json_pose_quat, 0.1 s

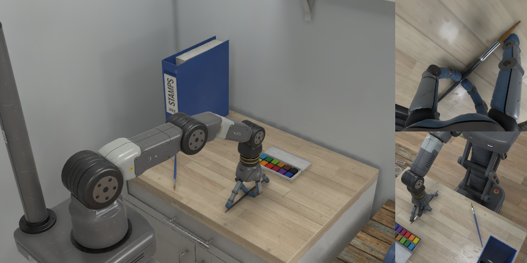R 545 -45 861, 0 1 -100, -10 -100 -1, 5, tips 0 -9 111, 89 0 114, 0 9 111, -91 0 113. Camera -482 -799 1892, 62 58 -53, 67 -74 -3
{"arm": {"position": [0.545, -0.045, 0.861], "rotation": [0.004, -0.999, 0.049, -0.001], "gripper": 0.005, "thumb": [0.000, -0.009, 0.111], "index": [0.089, 0.000, 0.114], "middle": [0.000, 0.009, 0.111], "ring": [-0.091, 0.000, 0.113]}}

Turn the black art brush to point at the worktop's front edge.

{"arm": {"position": [0.545, -0.045, 0.860], "rotation": [0.004, -0.999, 0.048, 0.001], "gripper": 0.001, "thumb": [0.000, -0.008, 0.110], "index": [0.089, 0.000, 0.115], "middle": [0.000, 0.008, 0.110], "ring": [-0.092, 0.000, 0.112]}}
